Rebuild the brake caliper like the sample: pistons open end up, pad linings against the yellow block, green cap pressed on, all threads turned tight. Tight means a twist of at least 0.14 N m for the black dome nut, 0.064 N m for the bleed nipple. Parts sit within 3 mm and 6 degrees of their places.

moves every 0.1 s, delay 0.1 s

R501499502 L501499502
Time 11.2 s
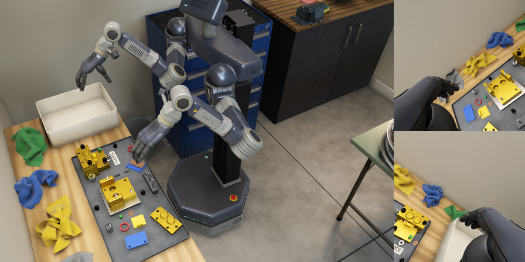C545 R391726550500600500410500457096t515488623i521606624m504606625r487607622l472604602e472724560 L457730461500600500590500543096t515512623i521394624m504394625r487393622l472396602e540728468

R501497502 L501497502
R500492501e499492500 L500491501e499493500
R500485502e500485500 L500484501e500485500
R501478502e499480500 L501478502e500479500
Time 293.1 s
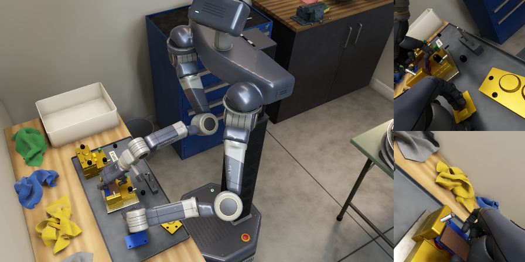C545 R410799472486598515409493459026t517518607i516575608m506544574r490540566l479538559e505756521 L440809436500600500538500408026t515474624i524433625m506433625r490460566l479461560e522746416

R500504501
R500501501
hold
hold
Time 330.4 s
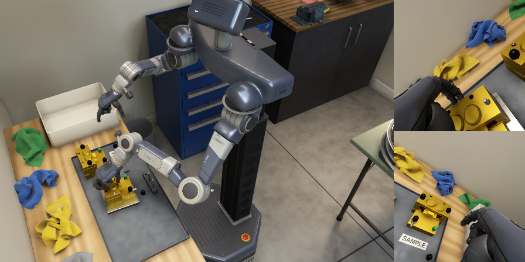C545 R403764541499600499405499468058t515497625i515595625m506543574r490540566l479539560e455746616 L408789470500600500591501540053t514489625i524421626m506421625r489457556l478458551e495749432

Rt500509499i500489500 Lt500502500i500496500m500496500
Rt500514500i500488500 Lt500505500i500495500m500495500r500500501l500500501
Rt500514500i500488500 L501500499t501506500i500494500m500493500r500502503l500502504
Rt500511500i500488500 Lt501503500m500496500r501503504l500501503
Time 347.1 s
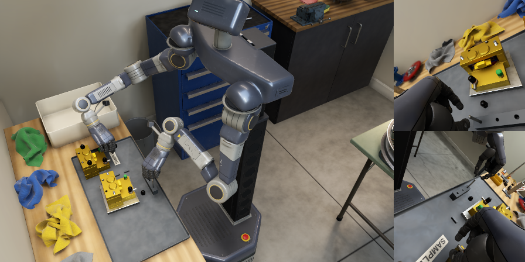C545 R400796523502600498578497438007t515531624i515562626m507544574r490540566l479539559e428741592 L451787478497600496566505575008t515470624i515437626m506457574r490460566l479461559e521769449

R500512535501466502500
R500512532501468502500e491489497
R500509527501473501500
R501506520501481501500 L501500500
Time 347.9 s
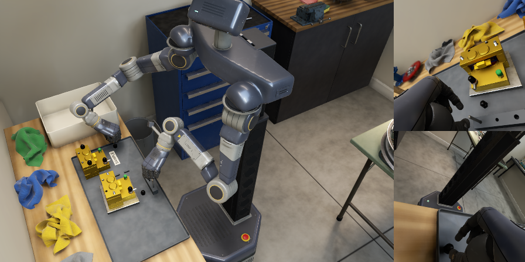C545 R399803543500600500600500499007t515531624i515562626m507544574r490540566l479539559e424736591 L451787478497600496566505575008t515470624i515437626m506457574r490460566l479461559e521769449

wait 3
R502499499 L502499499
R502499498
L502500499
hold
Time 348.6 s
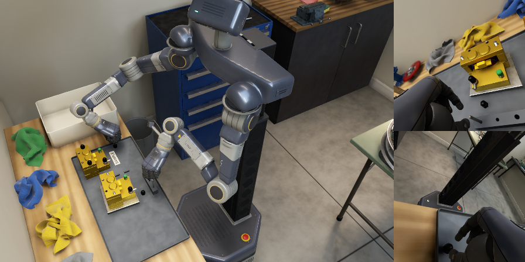C545 R399803543500600500600500499007t515531624i515562626m507544574r490540566l479539559e424736591 L451787478497600496566505575008t515470624i515437626m506457574r490460566l479461559e521769449

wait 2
Rt500499500i500502500m500500501
Rt500490502i500513502m499501512
Rt500475503i502527502m498513534
Rt500464500i505535500m498538547
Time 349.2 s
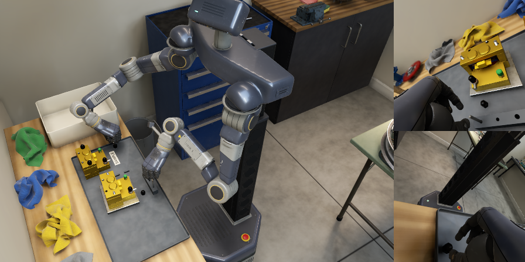C545 R399803542500600500600500499011t515529625i515565626m506543577r490540566l479539559e424736591 L451787478497600496567505575008t515470624i515437626m506457574r490460566l479461559e521769449

Rt500466497i505530497m498557539
Ri507518496m502550519
Rm502530503
Rm502512499
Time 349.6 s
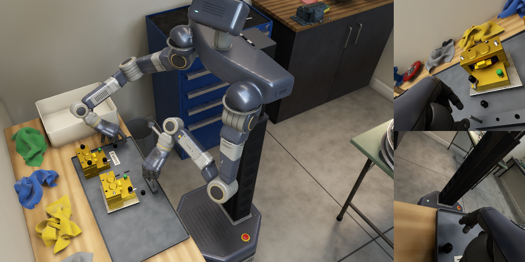C545 R399803542500600500600500499093t515491624i521602625m504595626r490540566l479539559e424736591 L451787478497600496567505575008t515470624i515437626m506457574r490460566l479461559e521769449

hold
Ri500501500
hold
hold
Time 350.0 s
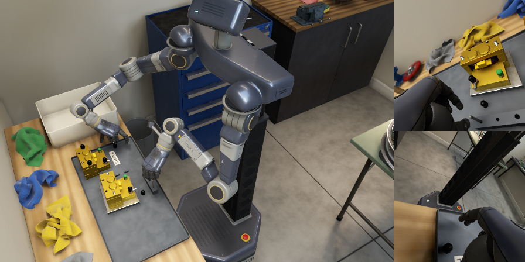C545 R399803542500600500600500499096t515488623i524606624m506606626r490540566l479539559e424736591 L451787478497600496567505575008t515470624i515437626m506457574r490460566l479461559e521769449

L501505500
L500510501
L500512501
L501512500
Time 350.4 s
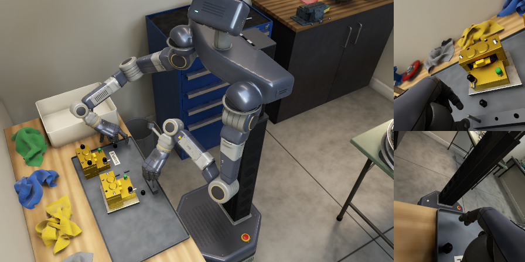C545 R399803542500600500600500499096t515488623i524606624m506606626r490540566l479539559e424736591 L451789478497600496567505574008t515470624i515437626m506457574r490460566l479461559e522769449

L502510500
L502507500
hold
L501501499
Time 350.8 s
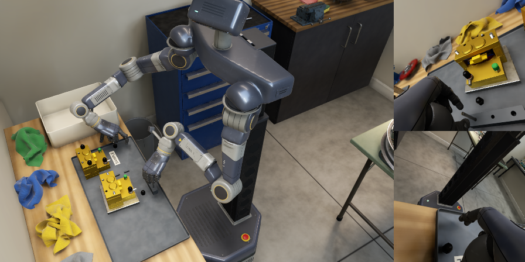C545 R399803542500600500600500499096t515488623i524606624m506606626r490540566l479539559e424736591 L451794478497600496566505575008t515470624i515437626m506457574r490460566l479461559e525770450

hold
hold
Rt500509501i500496501m500496499 Lt500496500i501505500
Rt500517501i500488501m500488499 L501499500t500495500i501506500
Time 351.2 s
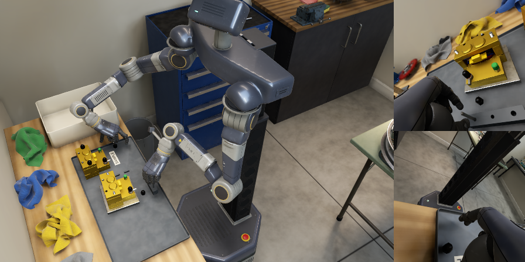C545 R399803542500600500600500499096t515488623i524606624m506606625r490540566l479539559e424736591 L451794478497600496567505574008t515470624i515437626m506457574r490460566l479461559e525770450

Ri500487501m500488500 Li501506500
Rt500513500i500488500m500487500 Lt500496500i501506500
Rt500514500i500489500m500487501 Lt500496500i501506500
Rt500516500i500489500m500488500 Lt500496500i501506499
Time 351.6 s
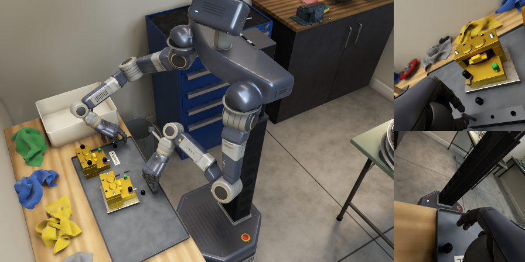C545 R399803542500600500600500499070t515506624i524591625m506592625r490540566l479539559e424736591 L451794478497600496567505575000t515464624i516444626m506457574r490460566l479461559e525770450

Rt500516500i500489500m500488500 Lt500499500i500504499
Rt500511500i500489500m500488500 Lt500496499i500506498m500500499r500500499l500500499
Rt500503500i500488500m500488500 Lt501494498i501506498m500500497r500500497l500500497
Rt500501500i500490500m500490500 Lt501492498i501507498
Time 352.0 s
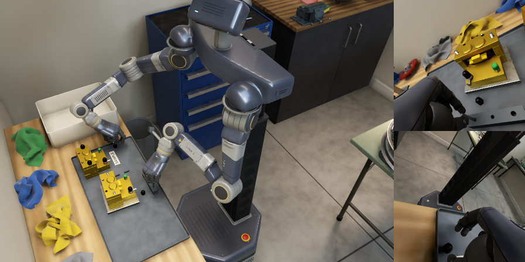C545 R399803542500600500600500499039t515523624i524577626m506576625r490540566l479539559e424736591 L451794478497600496567505575000t515464625i516446626m506457573r490460565l479461559e525770450

Rt500502500i500494500m500495500 Lm500500497r500500497
Rt500502500i500499500m500499500 Lm500500497r500500497l501499498
Rt501506499i500498499m500498499r500500498l500500498 Lt500494498m500500497l501499498
Rt501500500i500498500m500499500r499500500l501500500
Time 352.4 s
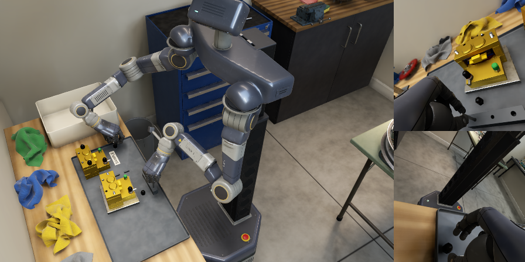C545 R399803542500600500600500499030t515525624i524570626m506570625r490540566l479539559e424736591 L451794478497600496567505575000t515463625i516446626m506457569r490460562l479460556e525770450

Rt500504499i500496499m500497499r500500499l500500499 L502499500m500500498r500499498l500499498
R502500500t499500500i500499500m501500500r500500501l500500501 L502494500
Rt500499500i500501500m500500501 L501487499
R501500500t500498501m500501501 L501482500
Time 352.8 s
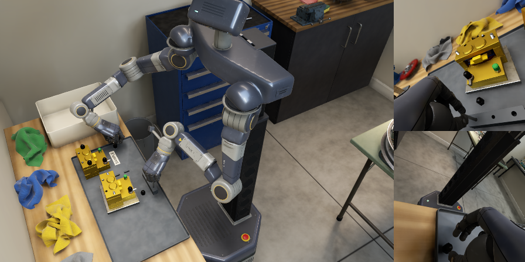C545 R399803542500600500600500499025t515527624i524566625m506568625r490540565l479539559e424736591 L451792478497600496567505575000t515463624i516447626m506457567r490459559l479459554e525770450

L500480500
L494478497500504500500e482493491
L486476493500509501500e480490485
L475476489500515501500e480487480
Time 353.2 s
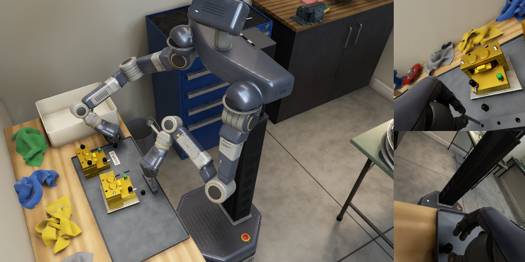C545 R399803543500600500600500499028t515526625i524568625m506568626r490540566l478539559e424736591 L449783477497600496570505572000t514463624i516447626m506457567r490459559l479459553e519768448

L466477485500520500500e481484476
L457478481500525500500e482480473
L451479479500529500500e482476470
L450480479501530500500e482473471
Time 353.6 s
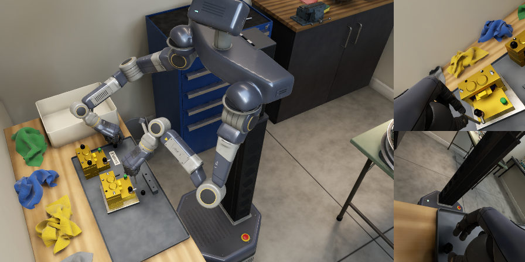C545 R399803542500600500600500499028t515526625i524568625m506568626r490540566l478539559e424736591 L431773471496600497589505545000t514463624i516447626m506457567r490459559l479459553e510761438

L452481480501528501500e483473475
L459487482501524501500e486477482
L468495485500519501500e490483488
L480504490500512502500
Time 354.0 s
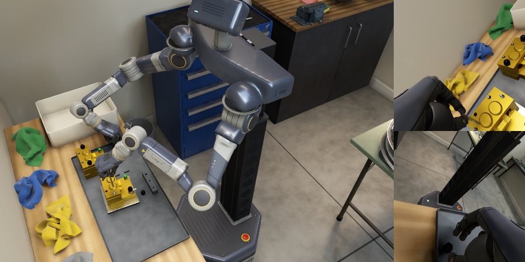C545 R399803542500600500600500499028t515526625i524568625m506568626r490540566l478539559e424736591 L411766463496600500600504506000t514463624i516447626m506457567r490459559l479459553e502750428

L490510495501506501500
L497508498t502493498m500499499
L501503499500501501500
L502501500
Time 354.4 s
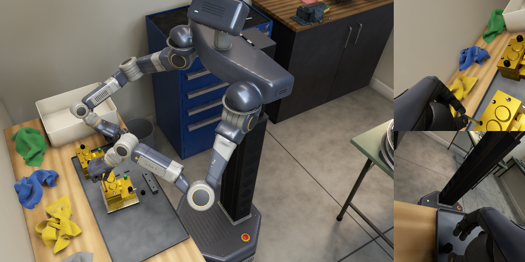C545 R399803542500600500600500499028t515526625i524568625m506568626r490540566l478539559e424736591 L407769461495600501600505497000t515463624i516446626m506456567r490459559l479459553e501748426

hold
hold
hold
R501504500500498500500 L501502499500500501500
R502509501500496500500 L501505499500499503500
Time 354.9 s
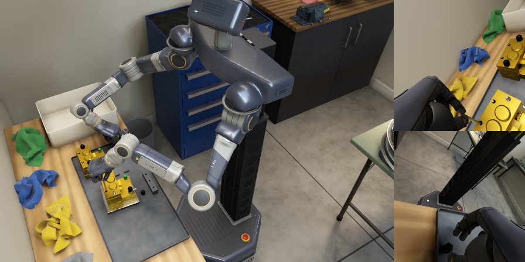C545 R399803542500600500600500499028t515526625i524568625m506568626r490540566l478539559e424736591 L407769461495600500600505497000t515463624i516446626m506456566r490459559l479459553e501748427

R502512500 L501507499
R501513500 L502508500
R501510500 L502510500
R501507500 L501512500
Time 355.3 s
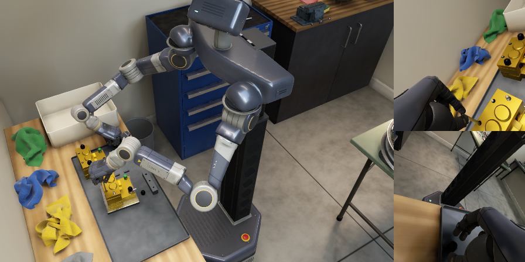C545 R399808543500600500600500502028t515526625i524568625m506568626r490540566l478539559e424737589 L407772461492600500600508498000t515463624i516446626m506456566r490459559l479459553e503751428

L501513500
L502514500
L501513499
L501513500
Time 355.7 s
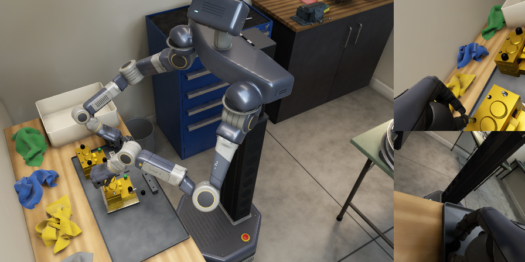C545 R399810543500600500600500502028t515526625i524568625m506568626r490540566l478539559e424738588 L407779461492600500600508498000t515463624i516446626m506456566r490459559l479459553e506753429

L501513500
L501512500
L502510500e502501499
L501507500e501499498
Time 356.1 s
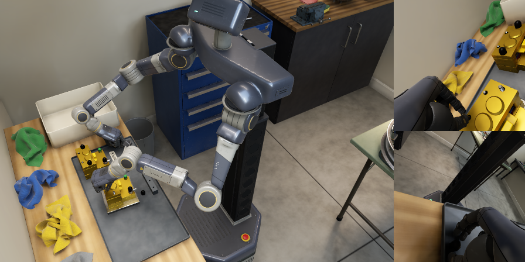C545 R399810543500600500600500502028t515526625i524568625m506568626r490540566l478539559e424738588 L407784460492600500600508498000t515463624i516446626m506456566r490459559l479459553e507755431

Le500499500
hold
R502500500
hold
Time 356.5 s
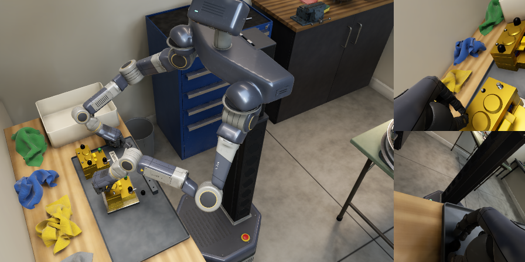C545 R399810543500600500600500502028t515526625i524568625m506568626r490540566l478539559e424738588 L406786460492600500600508498000t515463624i516446626m506456566r490459559l479459553e508755431

Rt500505500i500496500m500495500 Lt501495498i501505498
Rt500506500m500494500 Lt500498500i500502500
Rt500506500i500496500 Lt500501500i500499500
Rt500505500i500495500m500494500 Lt500502500i500498500
Rt500505500m500494500 L502500500t500504500i500497500
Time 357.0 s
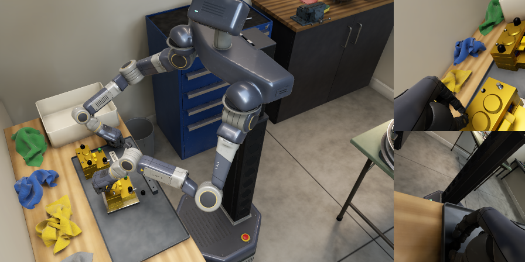C545 R399810543500600500600500502018t515531625i524564625m506563626r490540566l478539559e424738588 L406786461492600500600508498000t515463625i516445626m506456566r490459559l479459553e508755431

Rt500505500i500495500m500494500 Lt500505500i499496500
Rt500501499i500499500m500498499 Lt500508500i499492499m500500502r500500502l500501502
Rt501508497i499496499m500497498r500500499 Lt500509500i499494499m500499504r500502503l500502503
Rt501516494i498493497m500494496r500500497l501500497 Lt500508500m500501506r500502503
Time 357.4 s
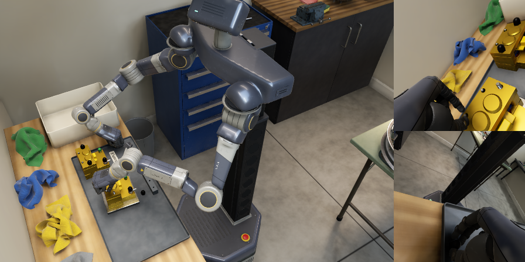C545 R399810543500600500600500502012t515533625i524561626m506559626r490540566l478539559e424738588 L407786461492600500600508498003t515467624i516441626m506455567r490459560l479459554e508755431

Rt502521492i498491496m499491495 Li500499500m500502504r500501503l501501503
R501498500t502519493i498490496r500500497 L501499500m500501504
R501493500m499492497r500500497l501500497 L501494500t500503501r500500502
R501486499 L503488499r500500502l500500502
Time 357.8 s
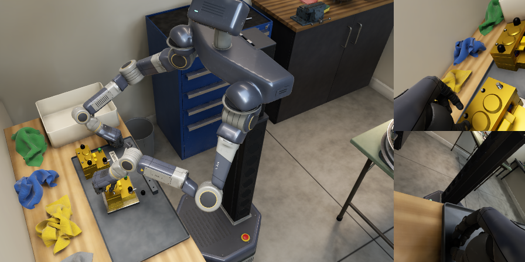C545 R399810543500600500600500502009t515536623i524562625m506557624r490540563l479539557e424738588 L407786461492600500600508498011t515473624i515437625m507457572r490460564l479461557e508755431

R502480491500498500500i498489497r500500497 L511484496500498500500t500496500
R503476482500496500500r500500497l500500498e491490492 L521484491500494499500t500494500
R505476470500495500500e487489482 L533491485500490498500r500499501
R506477459500493500500e485489470 L544498480500488498500
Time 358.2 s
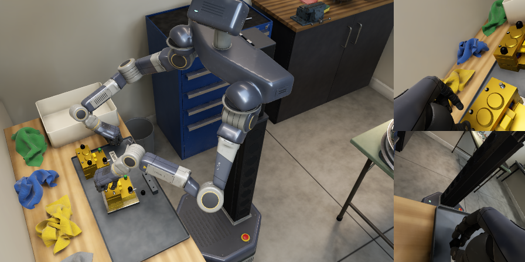C545 R400802539500600500600500506009t515536623i523562625m505557625r491540560l479539554e422735588 L411780459493600500600507502010t515472624i516438625m507456574r490460565l479461559e510755430

R506478450500491500500i499488496r499501498l500501498e485488458 L551503477501486498500
R506479445500490500500e487487450 L554505476501484497500t500499500
R507480445500490501500e489486446 L554507477500484497500
R507480446500490500500e495485445 L552507477500485497500
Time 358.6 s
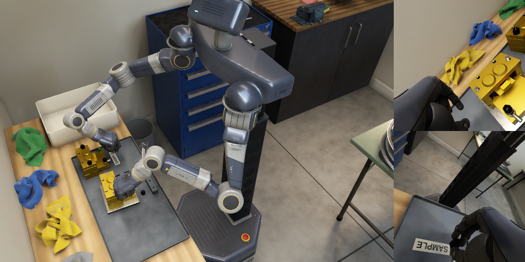C545 R401792517500600500598500518008t515536623i524561626m505556625r490540557l479540552e416730571 L432781449496600500597504523007t515469624i516438625m507456574r491460566l479461559e529764436

R506482449500491500500m501494497r500502499l500501499e500484444 L545506481500487497500e533514540
R505483453499491500500e505483445 L538505485500490497500e526507531
R504485459499492501500e509484450 L529503488500492498500e522500510
R504488465500494501500e512485454 L521503491500494499500e518496496
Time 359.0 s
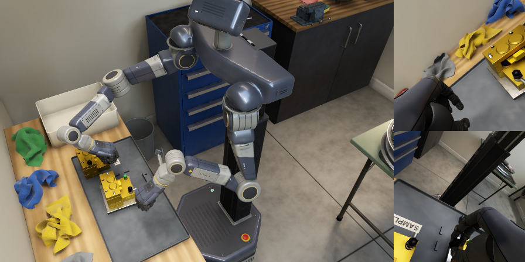C545 R404784494501600500595499533008t515536623i525561625m506557625r490542556l478541551e415723547 L452783440499600500591501542007t515469625i516438625m507456574r491460566l479461559e544771454

R504493475500495500500 L513502495500497499500
R503497486 L506500499
R501499495499499501500 L502500502
R500500500
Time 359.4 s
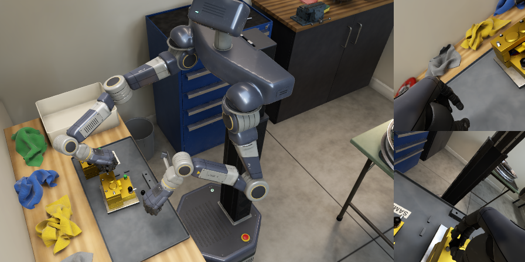C545 R405781482501600500592499539008t515536623i525561625m507557625r490542556l478541551e420718531 L458784437499600500588500547007t515469625i516438625m507456574r491460566l479461559e550769452

hold
hold
hold
hold
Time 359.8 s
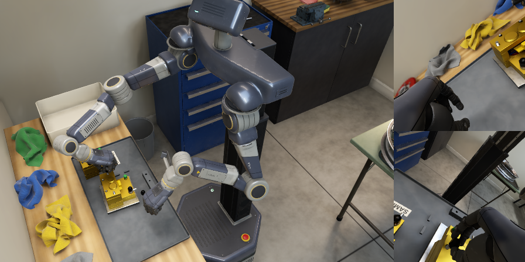C545 R405781482500600500592500540008t515536623i525561625m507557625r490542556l478541551e420718531 L458784437500600500588500547007t515469625i516438625m507456574r491460566l479461559e550769452

Rt504517494i497488495m499494497r500501500l500501500
R501500503 L500499502
hold
hold
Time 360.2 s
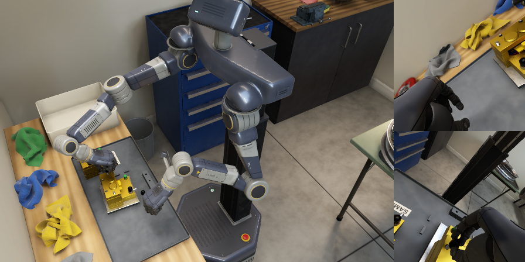C545 R405781482500600500592500540008t515536624i524561625m506557624r490543556l478542551e420718531 L458784437500600500588500547007t515469625i516438625m507456574r491460566l479461559e550769452

L501500501
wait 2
Lt500505501i500492502m499500506
Rm500495498 Lt500519502i499478502m498494525
Lt500534501i505466501m497469546
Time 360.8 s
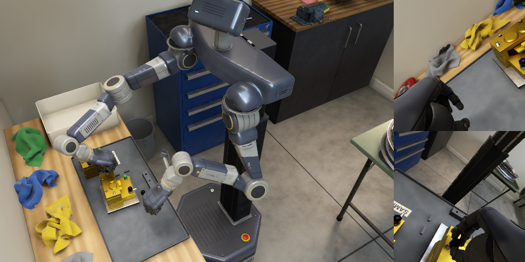C545 R405781482500600500592500540008t515536624i524561625m506556624r490543556l478542551e420719531 L457784437500600500588500547008t515469625i515436626m506456575r491460566l479461559e550770453

Lt500537498i505468498m497444544
Lt500527496i508477496m501445526
Li505489497m503467506
Lm503485499
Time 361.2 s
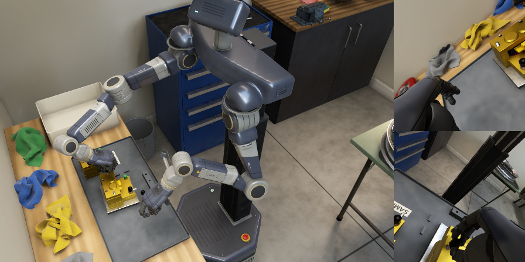C545 R405781482500600500592500540008t515536624i524561625m506557625r490543556l478542551e420718531 L457784437500600500588500547087t515507625i520400626m503409626r491460566l479461559e550770453

hold
Lm501496500
hold
hold
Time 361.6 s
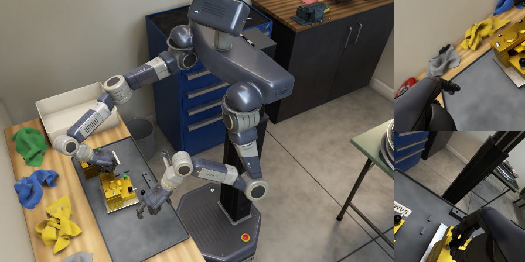C545 R405781482500600500592500540008t515536624i524561625m506557625r490543556l478542551e420718531 L457784437500600500588500547096t515512623i523396625m506394625r491460566l479461559e550770453

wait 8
Rt503517494i497487495m500496499
hold
hold
hold
hold
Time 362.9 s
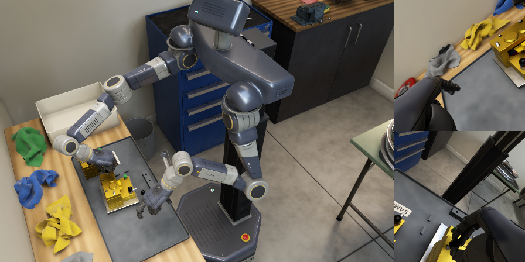C545 R405781482500600500592500540009t515536624i523561625m506557625r490543556l478542551e420718531 L457784437500600500588500547096t515512623i523396625m506394625r491460566l479461559e550770453

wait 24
Rt502516495
hold
hold
hold
hold
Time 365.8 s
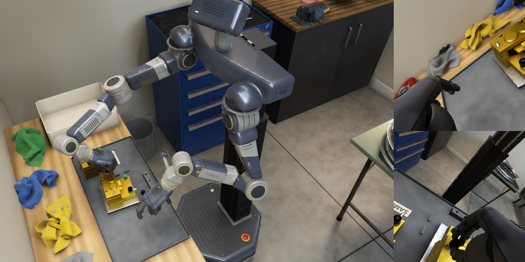C545 R405781482500600500592500540009t515535624i523561625m506557625r490543556l478542551e420718531 L457784437500600500588500547096t515512623i523396625m506394625r491460566l479461559e550770453

hold
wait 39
R498501501501500496500 L501500501t500489501i500506500m500506500
R497502501501500493500 L501501501t500483501i500512500m500512500
R500503501501500495500 Lt500484501i500512500m500512500
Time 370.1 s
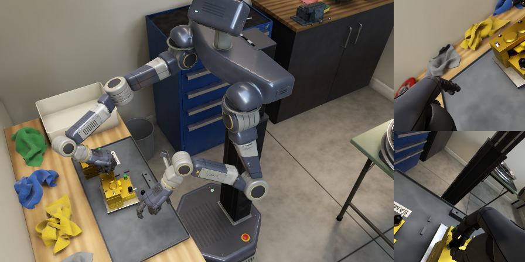C545 R404782482504600501592496540009t515535624i523561625m506557625r490543556l478542551e421718529 L457784438500600500588500547094t515507624i523399626m506397625r491460566l479461559e550769453

R501505501500500498500 Lt500487500i500511500m500512500
R501506502 Lt500486500i500513500m500512500
R502505503 Lt500486500i500513500m500512500
R502503503 Lt500487500i500512500m500512500
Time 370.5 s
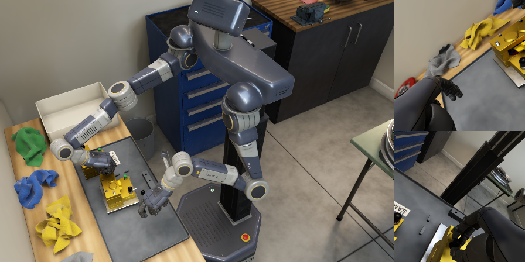C545 R404785482508600501592493540009t515535624i523561625m506557625r490543556l478542551e426718521 L457785437500600500588500547059t515488624i523416625m506412625r491460566l479461559e550769452

Lt500490500i500512500m500512500
Rt504517494 Lt500493500i500511500m500512500
Lt500499500i500505500m500510500
Lt500498500i500503500m500505500
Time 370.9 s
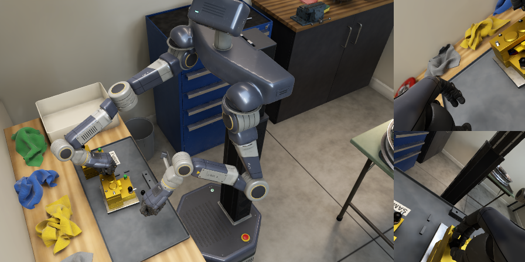C545 R404785482507600501592493540009t515535624i523561625m506557625r490543556l478542551e426718521 L458785437500600500588500547033t515476624i523430625m506427625r491460566l479461559e550769452

Lt501500500m501500500
Lt501493499i500505499m500502499r500500498l500500499
L501500502t500499500i500501500m500501500r499500500l500499500
Lt500492498i500504499m500505499r500500499l500500499
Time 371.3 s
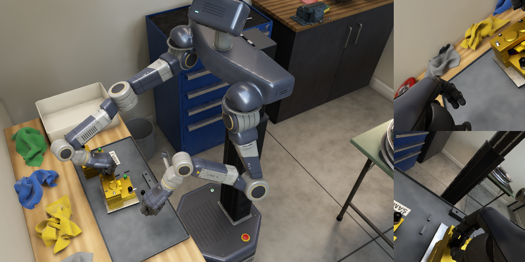C545 R404785482507600501592493540009t515535624i523561625m506557625r490543556l478542551e426718521 L458785437500600500588500547027t516474624i523433625m506431625r491460565l479461559e550769452

Lt499502500i500498500m500499500r500500501l500500501
Lm500500501
Lt500504501m500499501
R501500502500503500500 Li500499501
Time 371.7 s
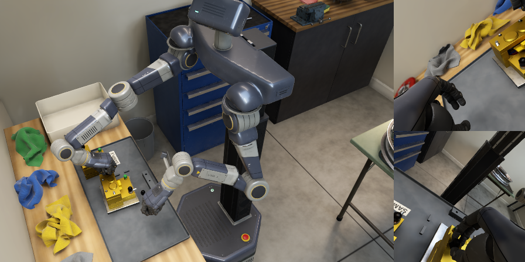C545 R404785482507600501592493540009t515535624i523561625m506557625r490543556l478542551e426718521 L458785437500600500588500547027t515474624i523432625m506431625r490460566l478461560e550769452

R500500502500508500500
R500500502500516500500
R500500503500526500500
R500501504500535500500
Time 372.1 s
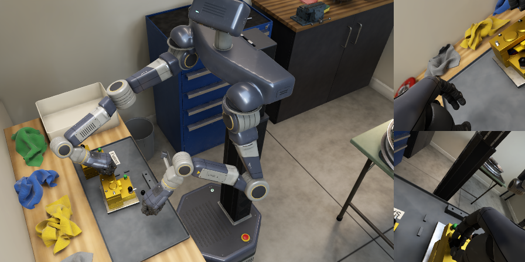C545 R404785482507600500597493522009t514536624i523561625m506557625r490543556l478542551e423719526 L458785437500600500588500547028t515475624i523432626m506432626r490460566l478461560e550769452

R500501504499544500500e482522565
R501500504499550500500e490526572
R501500504499554500500e501531572
R502500504499556500500e512532568
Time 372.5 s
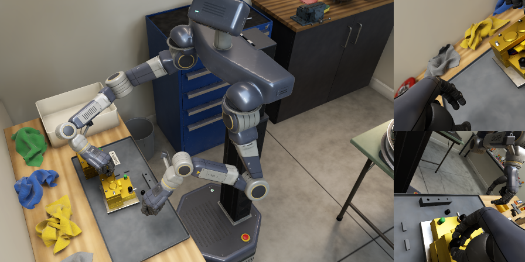C545 R404785482505600496590494456009t514536624i523561625m506557625r490543556l478542551e416729553 L458785437500600500588500547028t515475624i523432626m506432626r490460566l478461560e551769453

R502500504499556500500t505516495e519529561
R503500504499554500500e522525550
R503500503499550499500
R504500502499546499500t506515495m499493497
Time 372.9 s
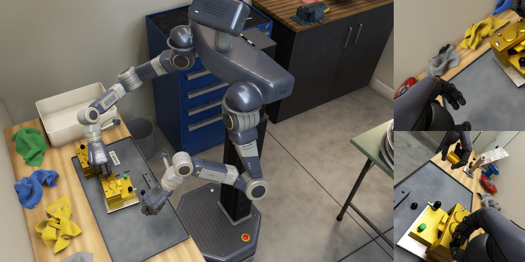C545 R404785483499600493528494404009t514536624i523561625m506558626r490543556l478542551e423741579 L458785437500600500588500547028t515475624i523432626m506432626r490460566l478461560e550770453

R504500502500544500500
R504500501500543500500
R504499500499543500500
R504499500499546500500
